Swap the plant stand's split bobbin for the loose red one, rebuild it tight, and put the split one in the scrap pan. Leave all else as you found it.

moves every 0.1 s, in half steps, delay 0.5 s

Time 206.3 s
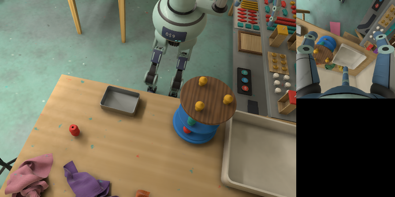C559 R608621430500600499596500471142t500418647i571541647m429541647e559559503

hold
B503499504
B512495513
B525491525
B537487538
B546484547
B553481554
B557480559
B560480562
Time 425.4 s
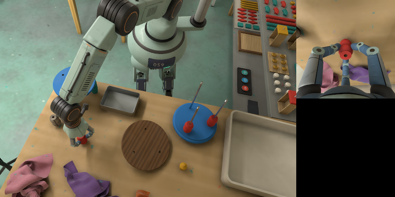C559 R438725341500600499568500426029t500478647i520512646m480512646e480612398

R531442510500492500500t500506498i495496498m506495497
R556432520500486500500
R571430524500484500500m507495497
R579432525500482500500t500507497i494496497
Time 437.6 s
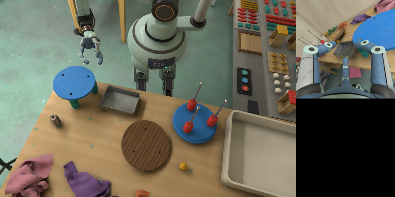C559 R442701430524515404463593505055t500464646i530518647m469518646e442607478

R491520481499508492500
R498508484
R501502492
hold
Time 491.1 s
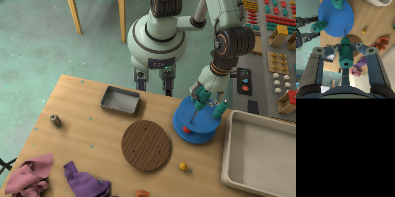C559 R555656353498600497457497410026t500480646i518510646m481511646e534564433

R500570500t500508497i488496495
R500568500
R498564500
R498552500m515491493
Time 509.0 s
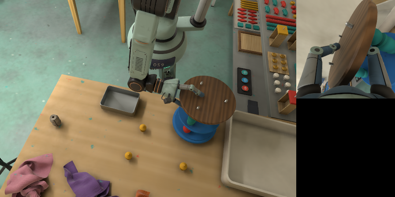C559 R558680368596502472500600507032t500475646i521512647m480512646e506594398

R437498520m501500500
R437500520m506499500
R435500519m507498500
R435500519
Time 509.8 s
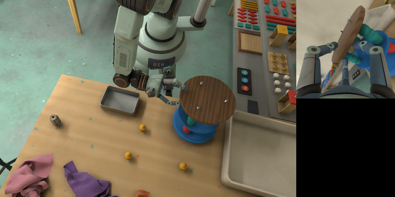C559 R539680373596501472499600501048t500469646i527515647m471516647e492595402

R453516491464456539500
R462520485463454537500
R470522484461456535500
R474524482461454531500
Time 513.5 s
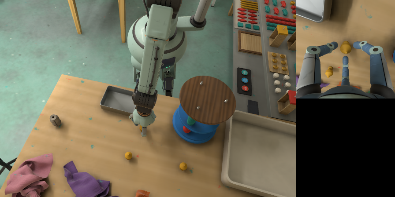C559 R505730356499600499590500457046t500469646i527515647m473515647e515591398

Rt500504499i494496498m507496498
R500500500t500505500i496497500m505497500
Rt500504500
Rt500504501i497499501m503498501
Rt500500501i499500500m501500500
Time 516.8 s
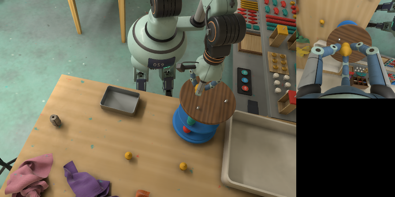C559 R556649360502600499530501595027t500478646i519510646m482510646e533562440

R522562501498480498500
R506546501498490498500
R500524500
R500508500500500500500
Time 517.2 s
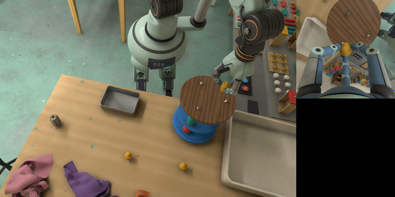C559 R578651361502600499496501600027t500478646i519511646m482510646e540564435

hold
hold
R498506498
R498510498
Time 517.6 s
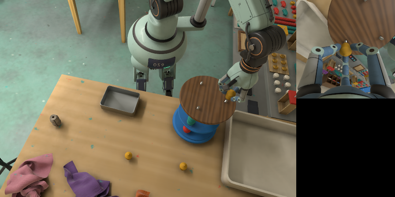C559 R582663361503600499483501599027t500478646i519511646m482510646e542566432

R498510498t500506498i491495496
R500508500
R500508500
R500508500
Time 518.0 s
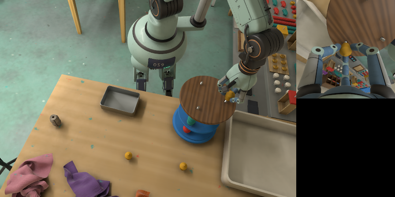C559 R583664361503600499483501599027t500478646i519511646m482510646e542566431

R500506500
hold
hold
R498494500
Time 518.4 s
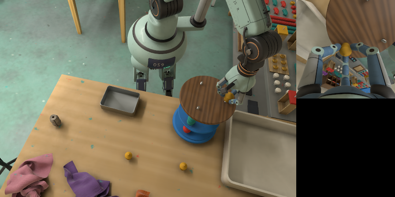C559 R582666361503600499483501599027t500478646i519511646m482510646e542567430

R498486500
hold
R500496500
hold
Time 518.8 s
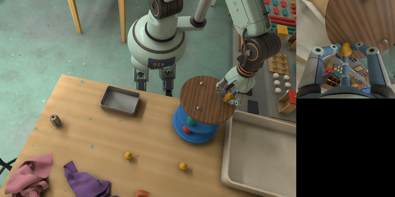C559 R582667361503600499483501599027t500478646i519511646m482510646e543567430

hold
R502500500500500502500
R504500501499500504500
R504500501
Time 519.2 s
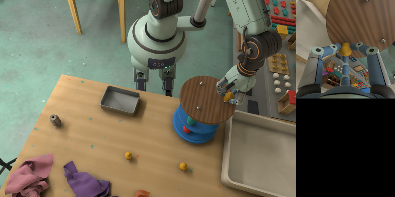C559 R582665361503600499483501599027t500478646i519511646m482510646e542567431

hold
hold
R500502500
hold
R500504502
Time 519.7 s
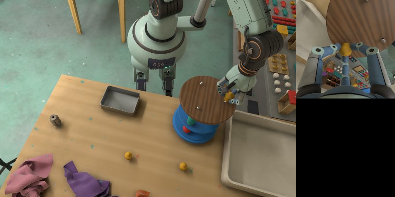C559 R583665361501600499483501599027t500478646i519511646m482510646e543567431

R500506502
R500508500
R500508500
R500506500
hold
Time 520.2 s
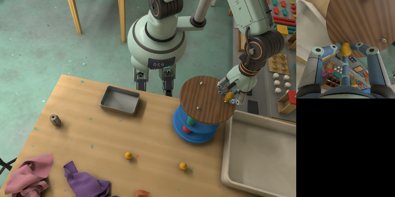C559 R583665361501600499483501599027t500478646i519511646m482510646e543567431

hold
hold
R500502500
R500506500
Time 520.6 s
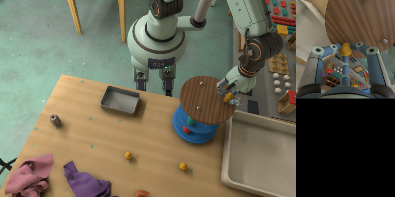C559 R583667361501600499483501599027t500478646i519511646m482510646e543567430

R500506500
R500506500500508500500
R500504500500548500500
R500502500502592500500
R498502500502612500500
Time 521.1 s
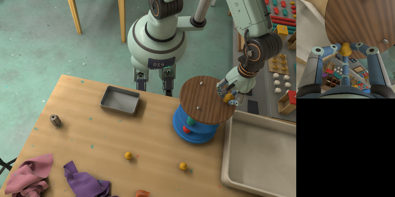C559 R583668361501600499483501599027t500478646i519511646m482510646e543567430

R498502500502616500500
R500502500502616500500
R500502500502614500500
R498502502500616500500
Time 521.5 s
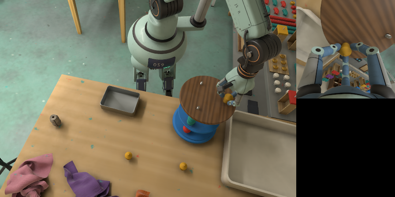C559 R583668361501600499519501598027t500478646i519510646m482510646e543568429

R498502502500614500500
R500500502502618500500
R500500500502616498500
R500502502502616498500
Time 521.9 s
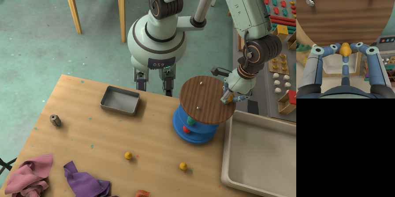C559 R583668361501600499587500549027t500478646i519510645m482510646e544568429

R500502502502614500500
R500502502502616500500
R500500502500618500500
R500500502500616500500
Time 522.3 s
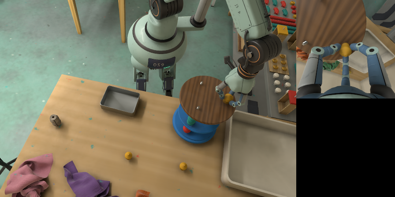C559 R583668361501600499597499475027t500478646i519510645m482511646e544568429

R500502500502616500500
R500502500502616498500
R500502500500618498500
R500500500500616500500
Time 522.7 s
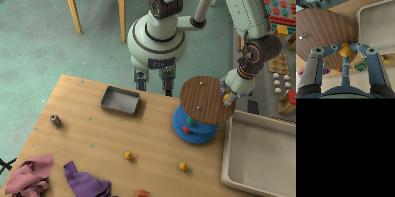C559 R583668361501600499543499410027t500479646i519511645m482511646e543568429

R502500500502614500500
R500502500502616500500
R500502500500616500500
R500502500500614500500i489497496m509493496
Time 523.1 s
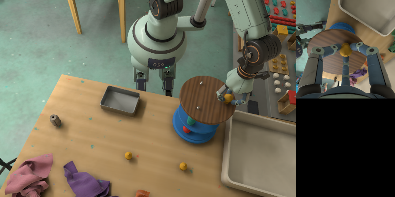C559 R583668361501600499459500409027t500479646i519510646m482511646e544568429

R500500500500606498500
R500500500500568500500
R500502500500526500500
hold
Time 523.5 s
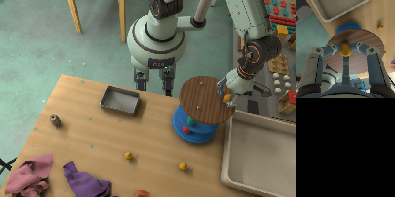C559 R583669361501600499401501484027t500478646i519510645m482511646e544568429

hold
R500500500500496500500t500505498i492498497m507495497
R500500500500494500500t500502499i497499499m502498499
R500498500500492500500t500499500i501500500m499501500
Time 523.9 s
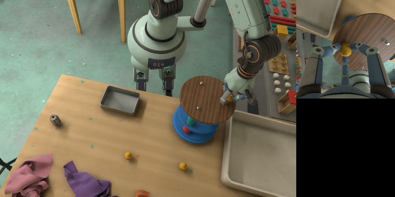C559 R583668361501600499406501535027t500478646i519510645m482510646e543568429

R500498500500482500500t500497500i503501500m498502500
R502498500500452500500t500496500i503502500m497502500
R500500500500420500500
R500500500498400500500i502501500m498502500
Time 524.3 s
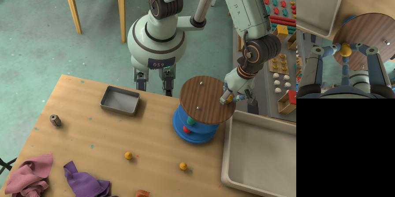C559 R583668361501600499406501533028t500478646i519511646m481510646e543568429

R500500500498392500500t500499500i502501500m498501500
R500500500500388500500i502501500m498501500
R500500500500386500500t500499500i501501501
R500500500498386500500
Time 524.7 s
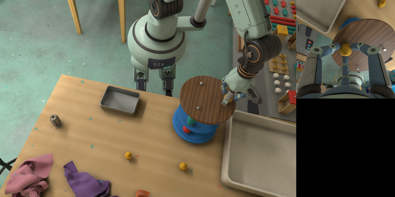C559 R583668361501600499400501498035t500474646i522512646m478512646e543568429

R500500500498386500500
R500500500500384500500
R500500500500388500500
R500500500498386500500
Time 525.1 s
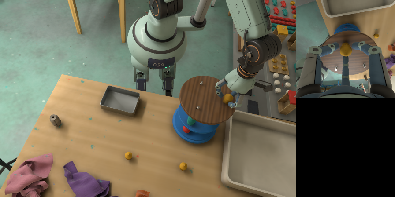C559 R583668361501600499434500424039t500473646i524513646m476513646e543568429

R500500500498386500500
R500500500498386502500
R500500500498388502500
R500500500500388500500
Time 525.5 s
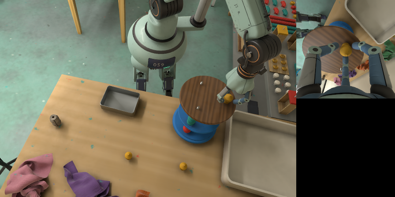C559 R583668361501600499514499401039t500472646i524514647m476514646e543568429

R500500500500384500500
R500500500498384500500
R500500500498386500500
R500500500500386502500
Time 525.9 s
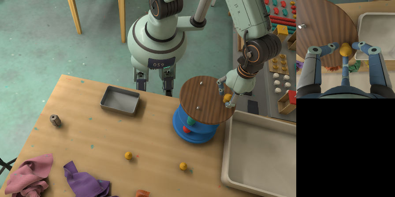C559 R583668361501600499584498446039t500472646i524514647m476514646e543567430

R500500500500386502500
R500500500498388500500
R500500500498388500500
R500500500498386500500
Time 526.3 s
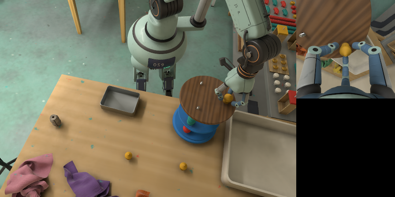C559 R583668361502600499596499529039t500472646i524514647m476514646e543567430

R500500500500394500500
R500500500500434500500
hold
hold
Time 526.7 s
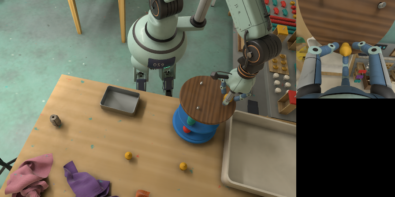C559 R583668361501600499541501591039t500472646i524514647m476514646e543568430

R500500500500500500500
hold
Rt500504500i496498500m504498500
hold
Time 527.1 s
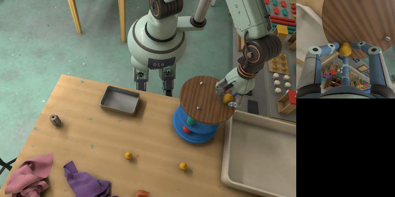C559 R583668361501600499491501600039t500472646i524514647m476514646e543568429

Rt500504500i496498500
Rt500504500i496498500m504498500
Rt500502500i499499500m501500500
Rt500502499i495497498m504498499
Rt500505498i492495496m507496497
hold
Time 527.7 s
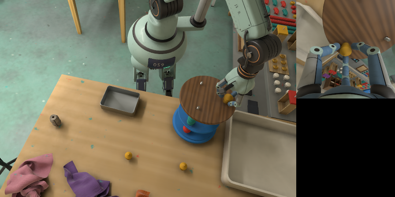C559 R583668361501600499491501600032t500476646i521512647m479512646e543568429

R500500500500508500500t500506498i492495497m507496497
R500500500500548500500m507496497
R500500500500592500500i491496497
R500500500502612500500t500506498i491496496m507495497
R500500500502616500500t500507497i490495495m508494496
R500500500502616500500t500508497i489495495m510494496
R500500500500616500500
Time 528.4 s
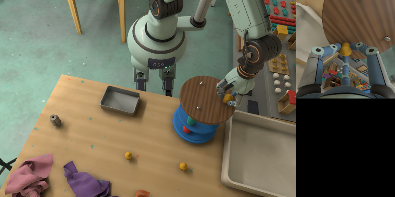C559 R583668361501600499498501600028t500478646i519510646m481511646e543568429

R500500500500614500500
R500500500502614500500
R500500500502618500500
R500500500502618500500
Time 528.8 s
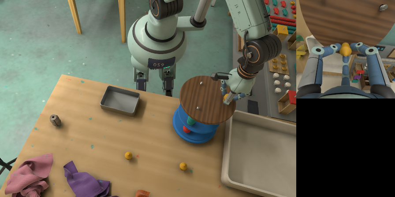C559 R583668361501600499573500569027t500478646i519510646m481511646e544568429

R500500500500614498500
R500500500500614498500
R500500500502614500500
R500500500502614500500
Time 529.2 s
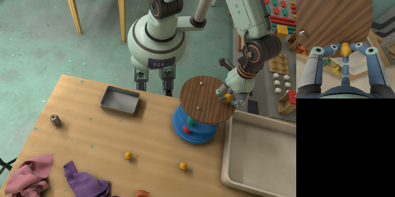C559 R583668361501600499599499489027t500478646i519510646m481511646e544568429

R500500500500616500500m509493495
R500500500500616500500
R500500500502614498500
R500500500502618498500
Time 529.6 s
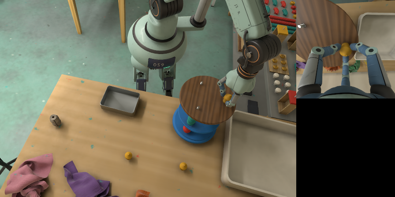C559 R583668361501600499555498417027t500478646i519510646m482511646e544568429

R500500500500614500500
R500500502500614500500
R500500500500618500500
R500500500502616500500
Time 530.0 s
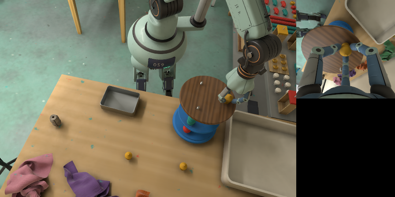C559 R583668361501600499472499404027t500478646i518510646m481511646e544568429

R500500500502616500500
R500500500500608500500
R500500500500566500500
R500500500500522500500
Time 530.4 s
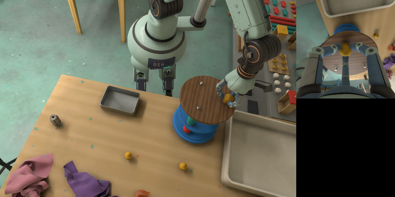C559 R583668361501600499408501460027t500478646i519510646m481510646e544568429

hold
hold
R500500500500498500500t500506498i492496497m507495497
R500500500500496500500t500502499i497499499m502498499
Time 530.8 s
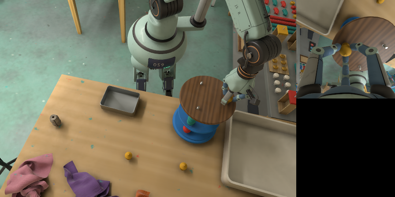C559 R583669361501600499406501533027t500478646i518510646m481510646e544568429

R500500500500492500500t500499500i501501500m499501500
R500500500500482500500t500497500i503501500m497502500
R500500500500450500500t500496500i504502500m497502500
R500500500500420500500
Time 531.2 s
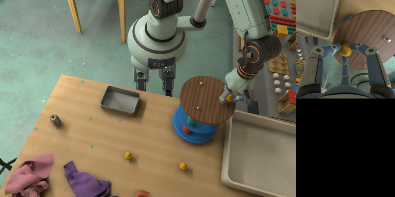C559 R583669361501600499409501542027t500478646i518510646m481510646e544568429

R500500500498400500500t500498500i503502500
R500500500498388500500t500499500m499501500
R500500500500384500500t500499500m499501500
R500500500500384500500
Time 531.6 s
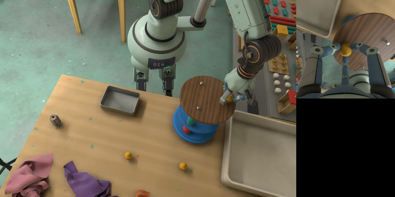C559 R583668361501600499403501523033t500475646i521512646m478512646e544568429

R500500500498386500500
R500500500498386500500
R500500500500386500500
R500500498500384500500
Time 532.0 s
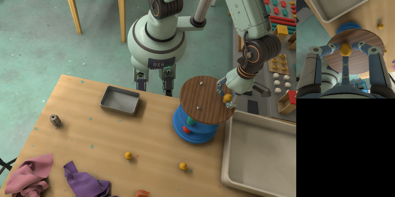C559 R583668361501600499411500455038t500473646i524514647m477513646e543568429

R500500498498384500500
R500500500498386500500
R500500502500386502500
R500500500500384502500
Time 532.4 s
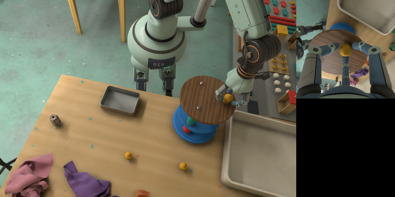C559 R583668361501600499487499401039t500473646i524514647m476513646e543568429

R500500500498386500500
R500500500498384500500
R500500500500384500500
R500500500500386500500
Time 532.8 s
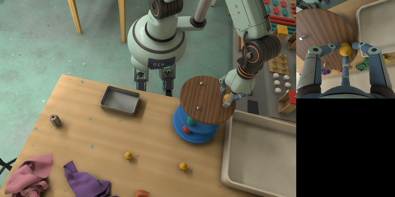C559 R583668361501600499568499427039t500473646i524514647m476513646e544568429

R500500500498384500500
R500500500498386500500
R500500500498384502500
R500500500498384502500
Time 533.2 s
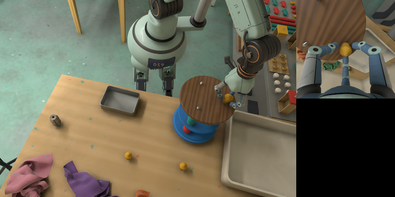C559 R583668361501600499600499504039t500473646i524514647m476513646e544568429

R500500500500384500500
R500500500500394500500
R500500500500434500500
hold
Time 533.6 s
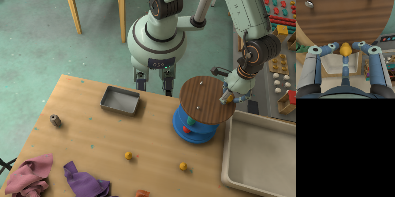C559 R583668361501600499561500579039t500473646i524514647m476513646e544568429

hold
hold
Rt500504500i496498500m503498500
hold
